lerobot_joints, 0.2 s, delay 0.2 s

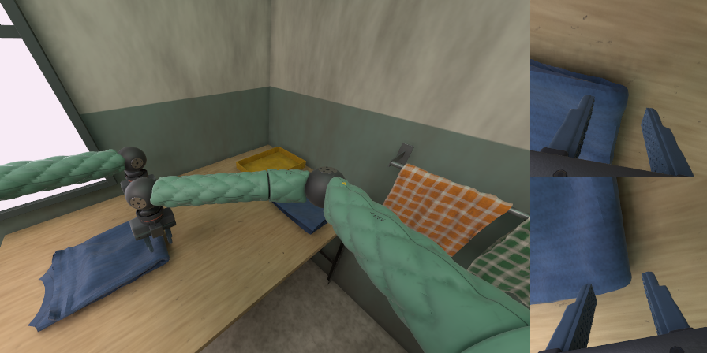R joints 78 -11 -92 93 81 -86 59, 482 415 83, -7 7 -100, 72 -69 -10, 46. L joints 96 79 -108 109 85 -83 76, 645 578 84, -7 7 -100, 72 -69 -10, 47. Torso joints 657. Base. Head 8 35. Camera 149 22 633, 81 11 -58, 14 -99 1
{"right_j1.pos": 78.3, "right_j2.pos": -11.5, "right_j3.pos": -92.3, "right_j4.pos": 93.3, "right_j5.pos": 81.0, "right_j6.pos": -85.6, "right_j7.pos": 58.7, "right_grip.pos": 42, "left_j1.pos": 95.5, "left_j2.pos": 78.9, "left_j3.pos": -108.0, "left_j4.pos": 108.6, "left_j5.pos": 85.0, "left_j6.pos": -83.0, "left_j7.pos": 76.2, "left_grip.pos": 43, "t1.pos": 656.9, "forward.pos": 0.0, "left.pos": 0.0, "turn_left.pos": 0.0, "pan.pos": 7.9, "tilt.pos": 35.0}

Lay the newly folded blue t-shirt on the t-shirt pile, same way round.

{"right_j1.pos": 76.8, "right_j2.pos": -11.4, "right_j3.pos": -93.4, "right_j4.pos": 92.9, "right_j5.pos": 79.7, "right_j6.pos": -84.2, "right_j7.pos": 58.3, "right_grip.pos": 42, "left_j1.pos": 93.7, "left_j2.pos": 78.7, "left_j3.pos": -108.5, "left_j4.pos": 108.2, "left_j5.pos": 83.8, "left_j6.pos": -81.7, "left_j7.pos": 76.5, "left_grip.pos": 43, "t1.pos": 657.0, "forward.pos": 0.0, "left.pos": 0.0, "turn_left.pos": 0.0, "pan.pos": 7.8, "tilt.pos": 35.0}
